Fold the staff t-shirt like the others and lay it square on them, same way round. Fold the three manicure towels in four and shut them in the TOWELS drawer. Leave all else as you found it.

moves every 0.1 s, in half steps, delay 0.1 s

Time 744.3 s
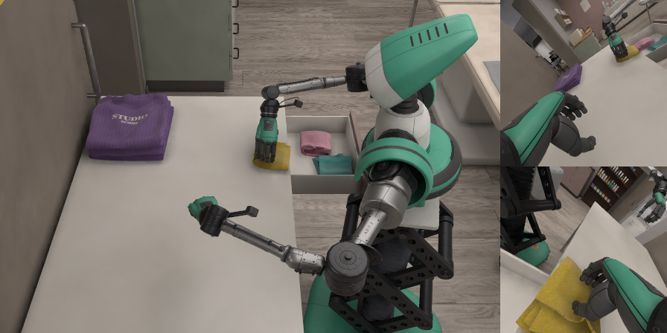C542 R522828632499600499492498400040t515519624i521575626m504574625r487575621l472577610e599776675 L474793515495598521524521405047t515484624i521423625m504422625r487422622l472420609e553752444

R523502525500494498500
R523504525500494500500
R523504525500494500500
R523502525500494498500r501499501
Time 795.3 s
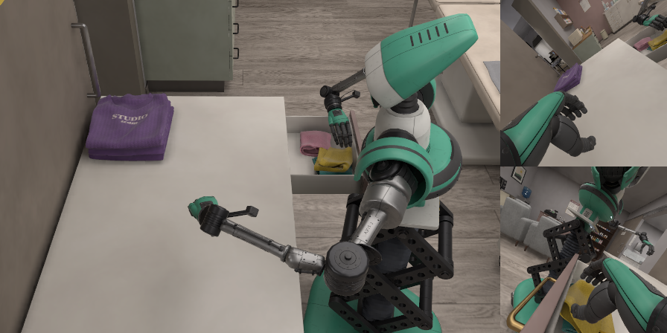C542 R596846671522582446499445416051t515514624i521580626m504580625r487581622l473583609e628764683 L474793516495598521524521405047t515484624i521423625m504422625r487422622l472420609e553752444

R505510503500498498500
R504510501
R504510499500500498500
R504510499500500498500
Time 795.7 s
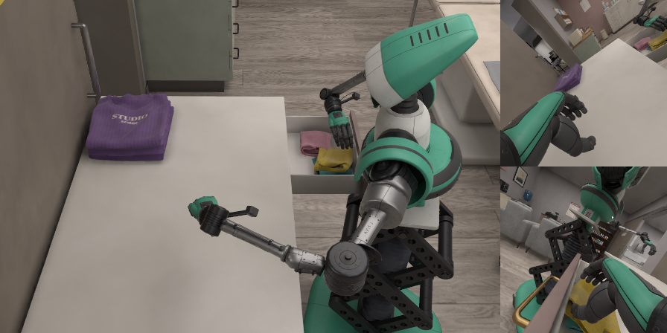C542 R597848671523581446500445417051t515514624i521580626m504580625r487581622l473583609e627766682 L474793516495598521524521405047t515484624i521423625m504422625r487422622l472420609e553752444

R504506499
hold
hold
hold
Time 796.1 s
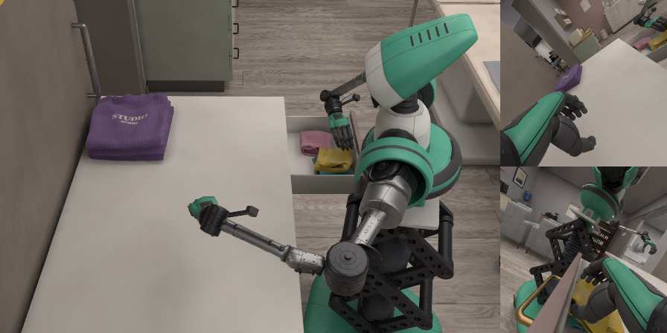C542 R598850671524581446499444417051t515514624i521580626m504580625r487581622l473583609e627767682 L474793516495598521524521405047t515484624i521423625m504422625r487422622l472420609e553752444

hold
R501502498
R503504495
R504504493
R504504491
R501504489
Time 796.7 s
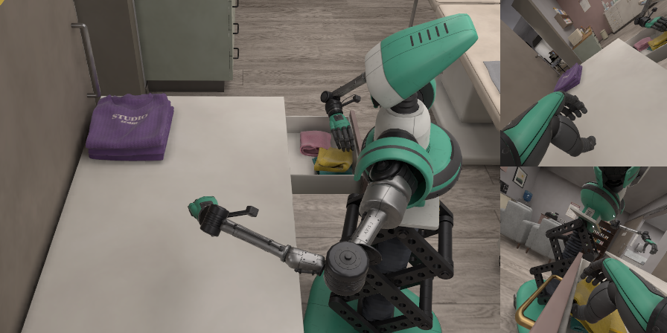C542 R599850670524581446499444417051t515514624i521580626m504580625r487581622l473583609e627767682 L474793516495598521524521405047t515484624i521423625m504422625r487422622l472420609e553752444

R501504489
R501504489
R501502489
R501500489
